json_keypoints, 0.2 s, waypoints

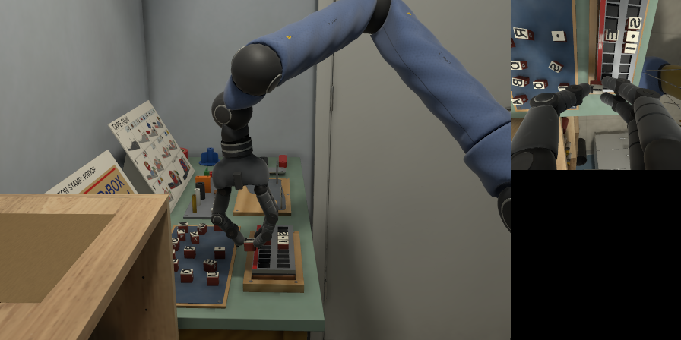R 583 -482 103, -11 0 -99, -91 40 10, 17, tips 0 -20 176, 15 19 178, -15 19 178. Base. Camera 875 383 523, -32 -90 -29, -94 34 -1
{"arm": {"points": [596.3, -482.5, 222.5, 600.4, -489.6, 101.3, 566.4, -474.7, 105.0], "thumb": [0.0, -20.4, 176.3], "index": [15.2, 19.3, 177.8], "middle": [-15.2, 19.4, 177.6]}, "base": [0.0, 0.0, 0.000]}

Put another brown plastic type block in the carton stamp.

{"arm": {"points": [556.9, -491.9, 221.6, 549.4, -497.8, 101.4, 528.5, -489.0, 104.5], "thumb": [0.0, -14.7, 173.7], "index": [15.2, 14.2, 176.4], "middle": [-15.2, 14.4, 176.1]}, "base": [0.1, 0.0, 0.000]}
